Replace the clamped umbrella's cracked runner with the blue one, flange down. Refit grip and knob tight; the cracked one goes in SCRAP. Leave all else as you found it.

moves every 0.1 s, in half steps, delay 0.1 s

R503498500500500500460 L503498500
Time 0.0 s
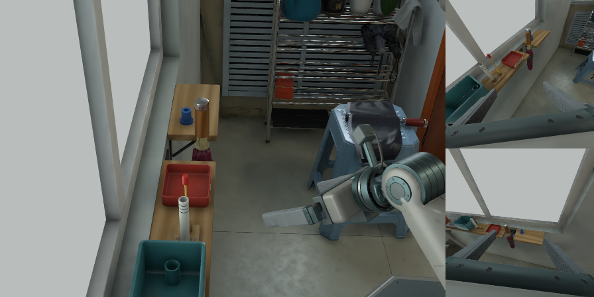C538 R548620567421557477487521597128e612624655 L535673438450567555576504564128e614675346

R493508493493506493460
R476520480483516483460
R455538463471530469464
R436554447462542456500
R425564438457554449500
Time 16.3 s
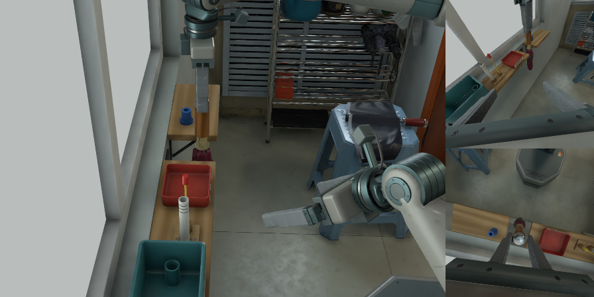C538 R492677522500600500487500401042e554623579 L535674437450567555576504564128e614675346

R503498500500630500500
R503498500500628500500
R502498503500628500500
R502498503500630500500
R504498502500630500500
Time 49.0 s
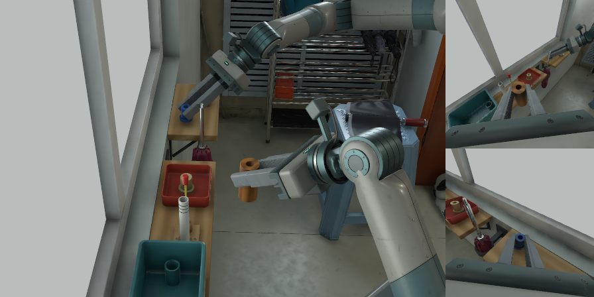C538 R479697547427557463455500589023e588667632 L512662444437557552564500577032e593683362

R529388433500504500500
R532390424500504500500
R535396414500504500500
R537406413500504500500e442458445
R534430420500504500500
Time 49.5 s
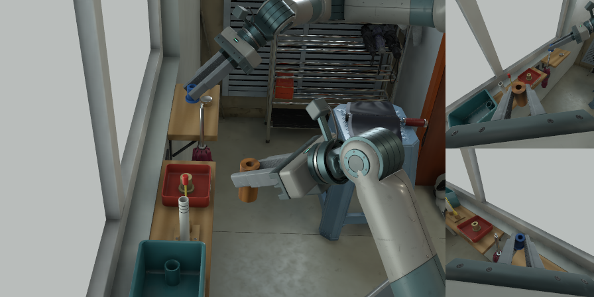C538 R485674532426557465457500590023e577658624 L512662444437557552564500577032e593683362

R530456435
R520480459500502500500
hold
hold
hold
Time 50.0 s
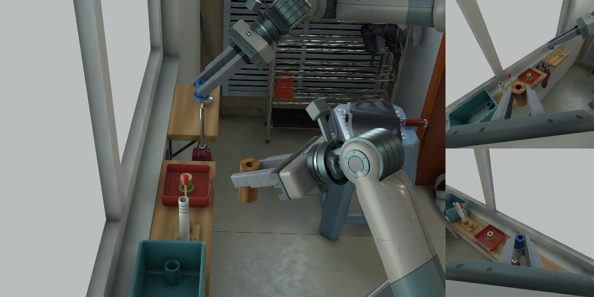C538 R489667521425557467459500591023e572655618 L512662444437557552564500577032e593683362

hold
R503512500
R503528500
R503542500
R503548500
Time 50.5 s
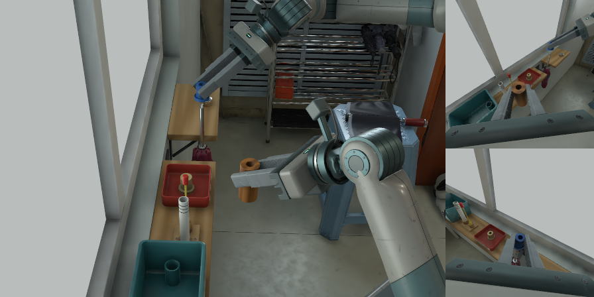C538 R490670521425557466459500591023e573658618 L512662444437557552564500577032e593683362

R503556500
R503568500
R503586500e518550502
R503598500e523556501
R504598502e524556500
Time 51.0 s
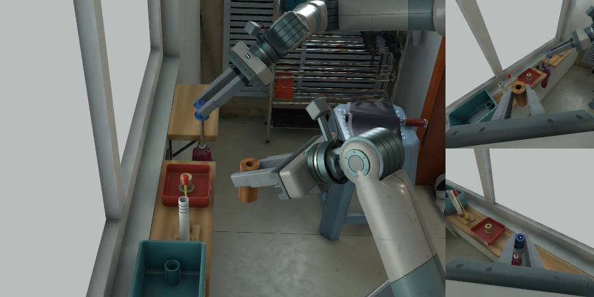C538 R489684521425557466459500591023e576668618 L512662444437557552564500577032e593683362

R504588502e522552497
R503568500e518540497
R503548500
R503526500
hold
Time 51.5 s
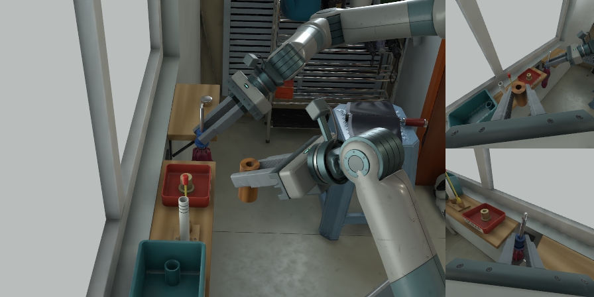C538 R489701521425557467459500591023e580676618 L512662444437557552564500577032e593683362

hold
hold
R503500500500500500523
hold
hold
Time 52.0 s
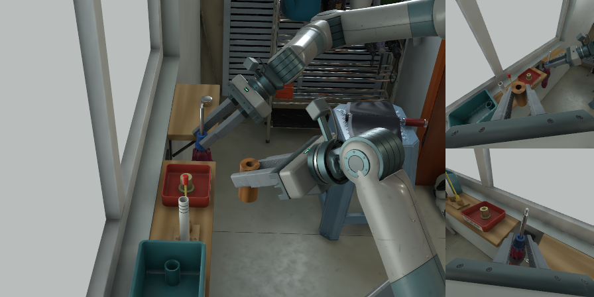C538 R490702521425557466459500591046e580676617 L512662444437557552564500577032e593683362

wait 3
R522482511 L497496527
R542466522 L487496555e452512546
R561444542 L477496592e424516576
R568432562 L469496617
R561424584 L467496631
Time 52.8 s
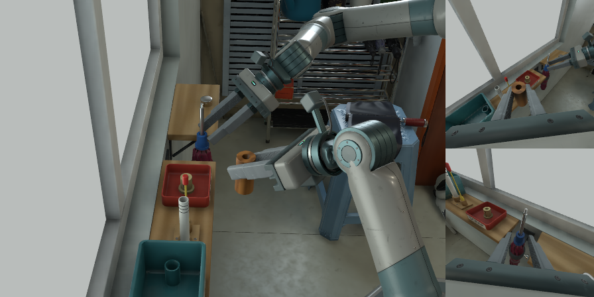C538 R496696525425557467459500591046e584673625 L509662453437557552564500577032e582685373

R551422596e554440584 L467496633
R542422605e562430588 L467494633
R537424606e568426587 L467494633
R536422607 L465494632
R536422607 L465496632
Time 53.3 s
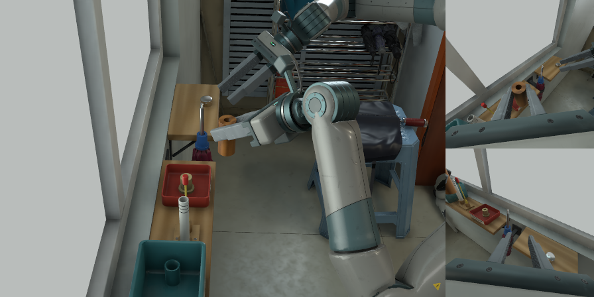C538 R506680546425557466459500591046e598659643 L501662482437557552564500577032e564685397

R536424604 L467496631
R534426601 L467496631
R530438584 L466494629
R523450564 L467496623
R514470537 L471496606
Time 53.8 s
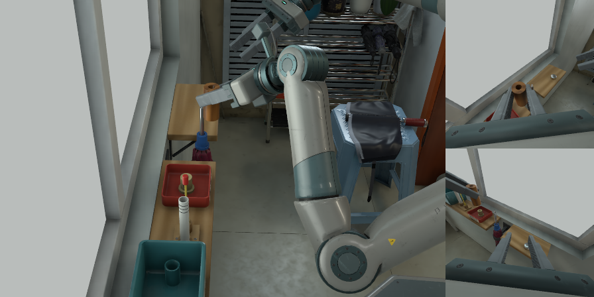C538 R513665567425557466459500591046e615647656 L493661511437558552564500577032e554682422

R506484515 L477498579
L488498545
hold
hold
hold
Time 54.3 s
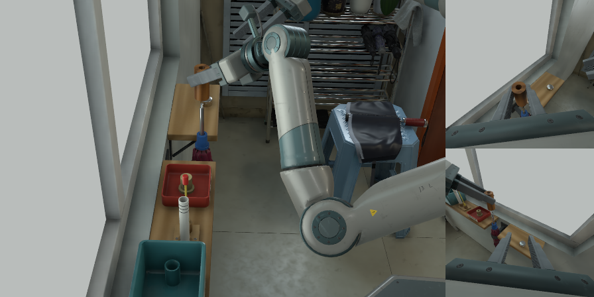C538 R514662571425557466459500591046e617646657 L489661525437557552564500577032e552680431

hold
hold
hold
L501496494
R502498496
L501496494
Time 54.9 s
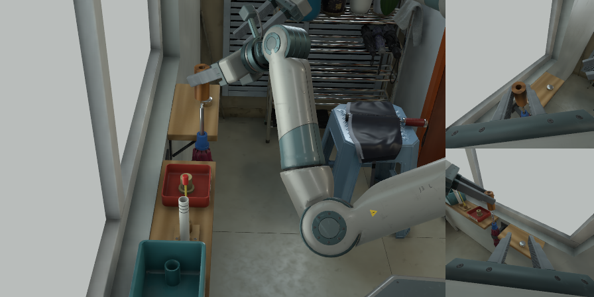C538 R514662571425557466459500591046e617646657 L489661524437557552564500577032e552680430

hold
R502498496
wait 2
L503514498
L503528498
L502542496e519536496
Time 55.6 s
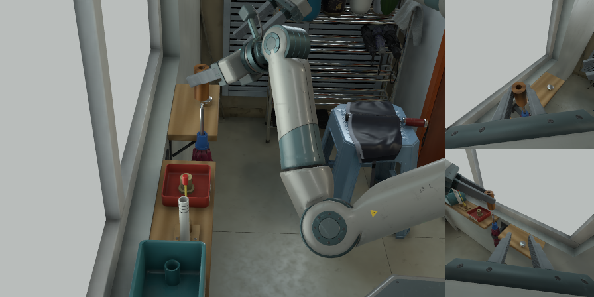C538 R514662571425557466459500591046e617646657 L489662524437557552564500577032e553681430

L502548496
L502558496
L503570498
L502580496
L503582498
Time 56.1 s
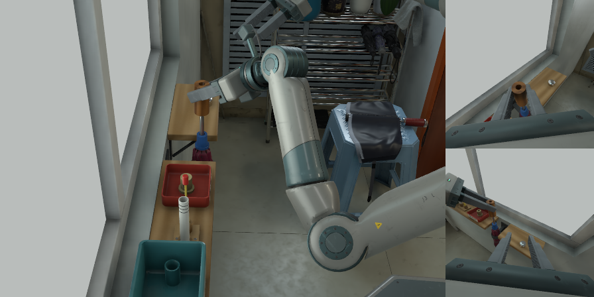C538 R514662571425557466459500591046e617646657 L489675524437557552564500577032e558691428

L503568498
L502548496
L502526496
hold
hold
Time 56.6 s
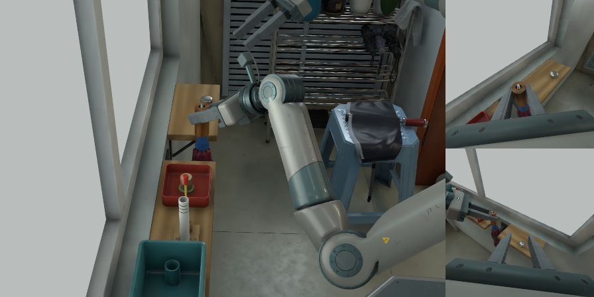C538 R514662571425557466459500591046e617646657 L489687524437557552564500577032e562696426

L502502496500500500524
hold
L503498498
hold
hold
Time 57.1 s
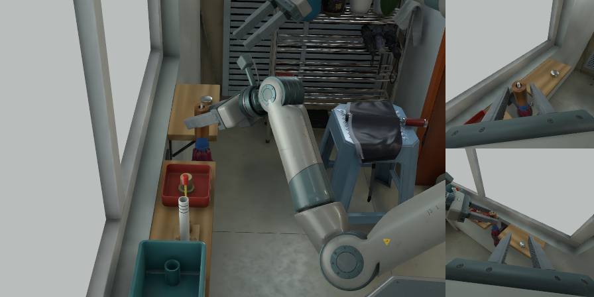C538 R514662570425557466459500591046e617646657 L489687524437557552564500577056e563697426

hold
hold
R495508496516490499506 L515484487
R487520495534478496500 L532470473
R477532494555460491500e440476474 L550452453
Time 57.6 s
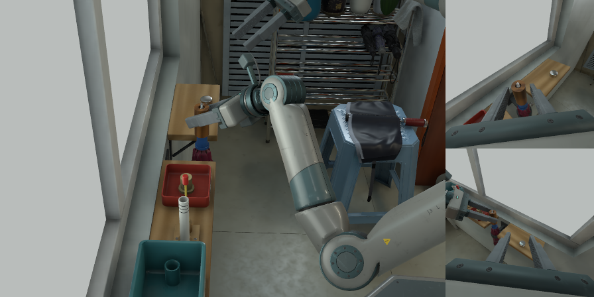C538 R513664570427560467454493589052e614646656 L491685523437557552564500577056e563696425

R469540495570448488500 L560444436
R467546494576436486500 L559442417
R465548492576430483500 L553446404
R467546494571424479500 L545452393
R467544494566422478500 L540456389
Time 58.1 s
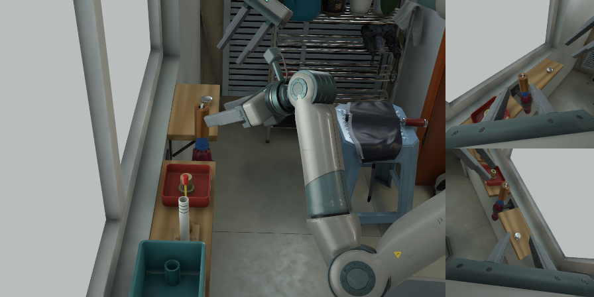C538 R506674570449582476419463546052e597639646 L502674506436557552564500577056e564693411

R468544496560418478500 L537458386
R468544496556416475500 L536458387
R469544497551412472500 L536460387
R467542499544410469500 L534462391
R467546499537410466500 L529468409e532482427
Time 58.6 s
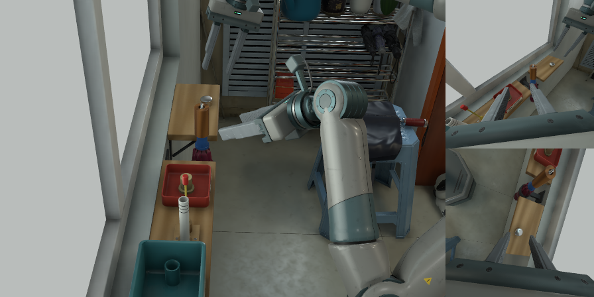C538 R498684569479597489406476475052e578634629 L510665482436557552564500577056e570688390

R469548497531412468500 L523474432
R477554499523430474500 L514486461
R486552500515452482500
R494538502506476491500
L504496502
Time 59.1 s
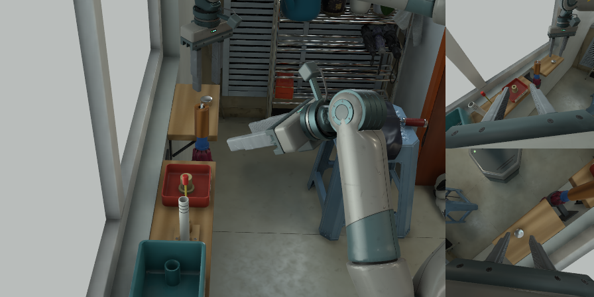C538 R493695569500600500427500432052e566635613 L512663472437557552564500577056e574686383

hold
R503500500
hold
hold
hold
R504498502 L502498503
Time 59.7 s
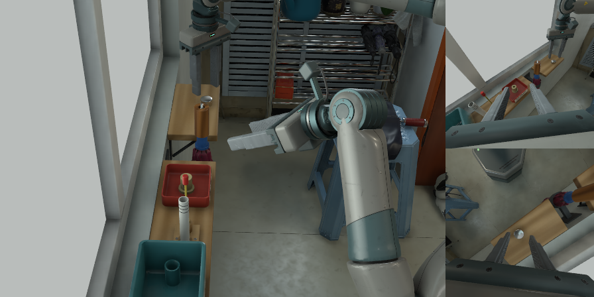C538 R493696569500600499427500431052e566635613 L512662472437557552564500577056e574686383

L503498505
hold
hold
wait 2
R503522500
R504544502503500500500
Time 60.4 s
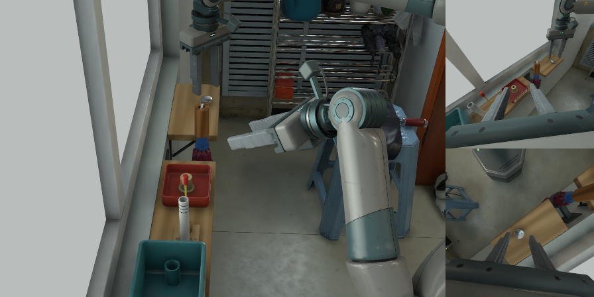C538 R493696569500600499427500432052e566636613 L512662473437557552564500577056e573686383

R504558502
R501552502 L500498500
R503532500
R503514500
hold
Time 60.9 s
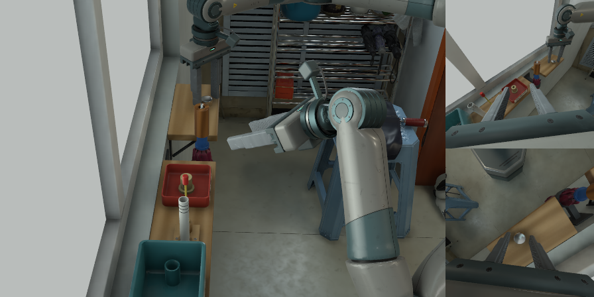C538 R493706569500600501427501431052e566641613 L512662473437557552564500577056e573686383

hold
R503498500500500500460
R503498500500500500460
R502498499500500500460
R502498499498500501490
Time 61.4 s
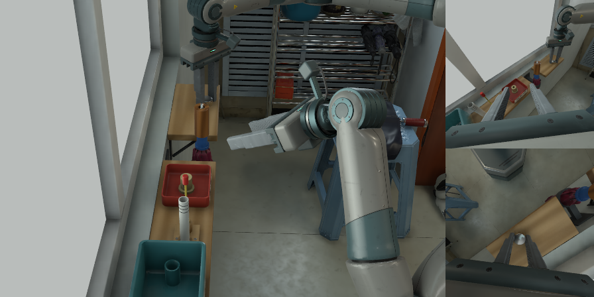C538 R493706569500600501427501432031e566641613 L512662473437557552564500577056e573686383

R502498499498500501490
R503498500500500500490
hold
hold
L503498500
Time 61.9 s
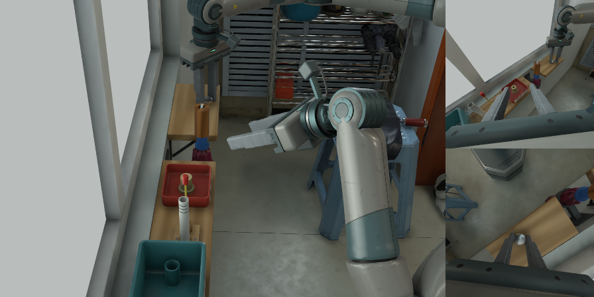C538 R493706569500600501427501431031e566641613 L512662473437557552564500577056e573686383

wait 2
R502476499500498500500
R503452493500494500500
R500426473500478500500
R502416450500458500500
R500414424500438500500
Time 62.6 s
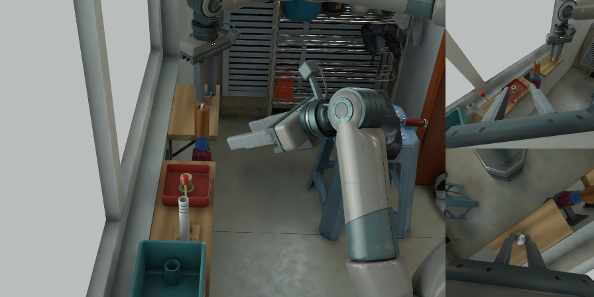C538 R493698567500600500432500426031e565635611 L512662473437557552564500577056e573686383

R500418410500426500500
R500424402500418500500
R499428401500416500500
R499430398500416500500
R500434395500416500500
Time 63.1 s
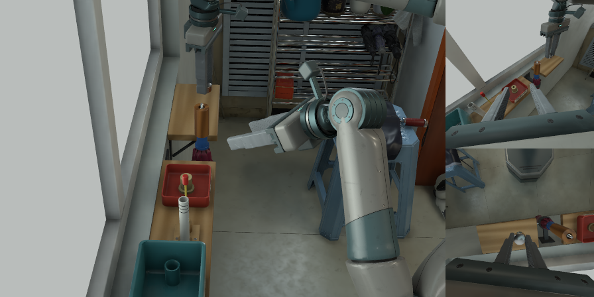C538 R492682547500600500483500402031e559626597 L512662473437557552564500577056e573686383

R499440394500414500500
R500450395500416500500
R498466411500430500500
R501482431500446500500
R501494460500468500500
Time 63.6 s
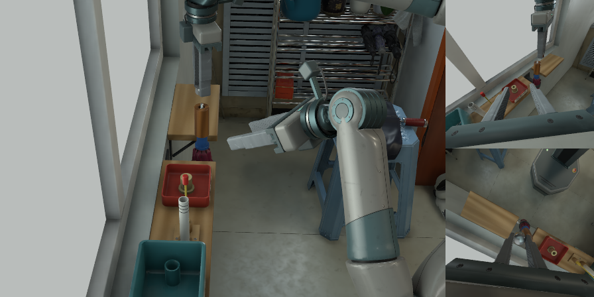C538 R492671524500600501544501410031e554620579 L512662473437557552564500577056e573686383

hold
hold
hold
hold
hold
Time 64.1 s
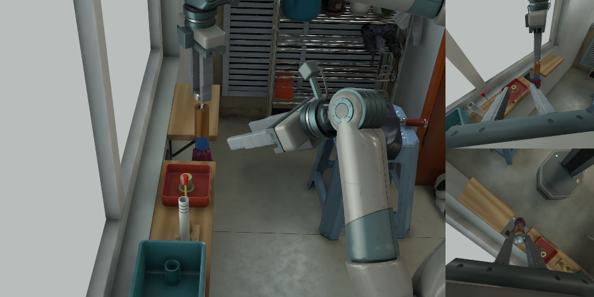C538 R492671522500600501550501413031e554620577 L512662473437557552564500577056e573686383

hold
R502506503500500503500
R502516503
R502524503
R504524502
R504522502
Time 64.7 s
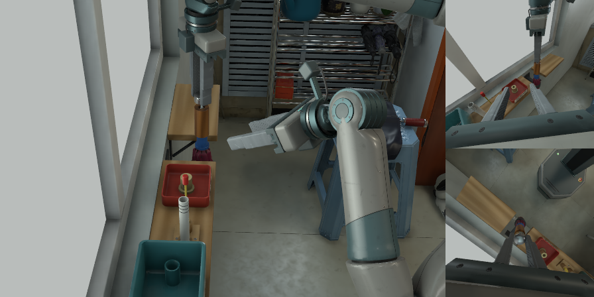C538 R491674522499600501550501413031e554622578 L512662473437557552564500577056e573686383

R504518502
R504512502
hold
hold
R503502500500522500500
R501502502498550501500
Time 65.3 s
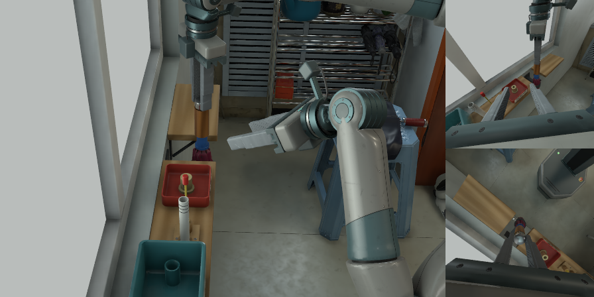C538 R492677522499600501549501413031e554623579 L512662473437557552564500577056e573686383

R501502502498584501500
R503502500498610501500
R503502500498626501500
R503502500498632501500
R503502500498632501500
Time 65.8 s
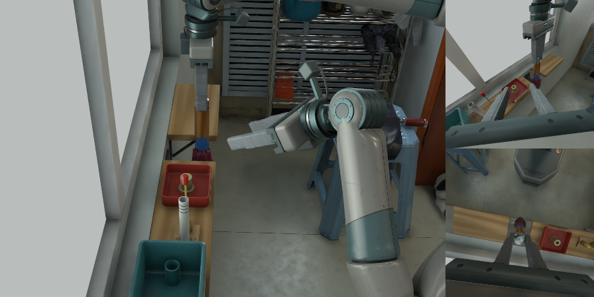C538 R492677522499600501482501402031e554623579 L512662473437557552564500577056e573686383

R503502500498632501500
R503502500498632501500
R503502500498632501500
R503502500498632501500
R503502500498632501500
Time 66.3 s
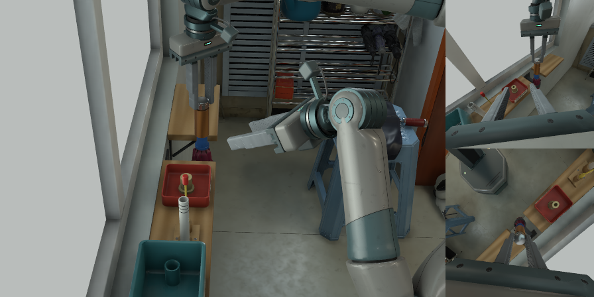C538 R492677522500600501409501459031e554623578 L512662473437557552564500577056e573686383

R503502500500632503500
R502502499500632503500
R502502499500634503500
R502502499500634503500
R500502500500632503500
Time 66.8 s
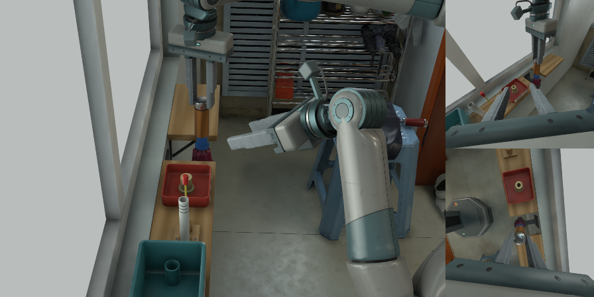C538 R492677522501600500415501553031e554623578 L512662473437557552564500577056e573686383

R500502500500632503500
R500502500500632503500
R500502500500634503500
R500502500501632502500
R500502500501632502500
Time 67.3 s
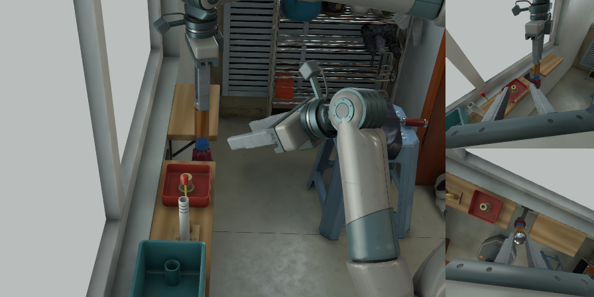C538 R492677522500600499497501600031e554623579 L512662473437557552564500577056e573686383

R500502500501632502500
R501502502501634502500
R501502502501634502500
R501502502501632502500
R501502502500632500500
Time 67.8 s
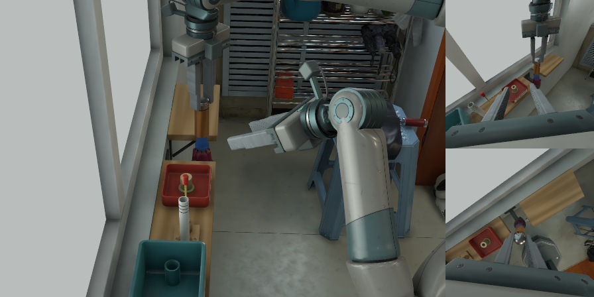C538 R492677522500600500581501559031e554623579 L512662473437557552564500577056e573686383

R501502502500632500500
R501502502500634500500
R501502502498626501500
R501502502498590501500
hold
